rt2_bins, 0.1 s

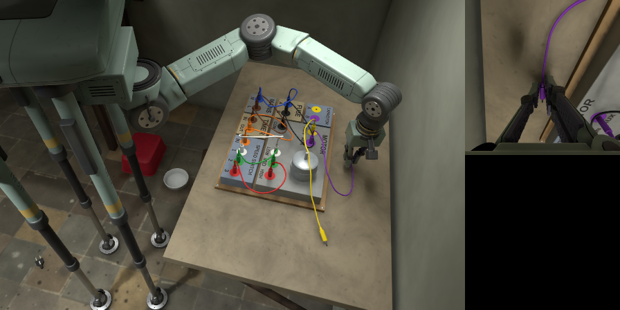R 805 -100 42, 0 13 -99, -100 6 1, 11. Base. Camera 405 -749 845, 5 65 -76, 100 -8 0

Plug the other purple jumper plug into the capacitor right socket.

0 128 132 141 108 132 124 255 128 128 128
